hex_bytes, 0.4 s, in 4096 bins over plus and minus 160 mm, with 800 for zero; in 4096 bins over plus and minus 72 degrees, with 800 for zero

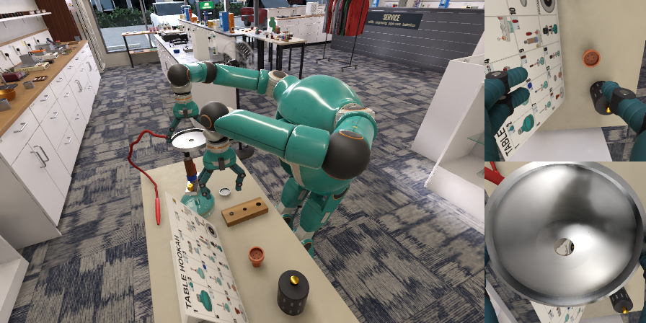R -216 437 784, 0 100 -1, 98 0 20, 126, tips 0 -84 140, 12 82 142, -12 81 142. L -77 466 515, 0 100 -1, 97 1 24, 74, tips 0 46 146, 12 -45 146, -12 -45 147. Base. Camera 818, -2 58 81, 100 4 0

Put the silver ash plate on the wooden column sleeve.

89170485C80780C87E000800800800800800800800800800800800800800800800689800800800800800800800800800800800800
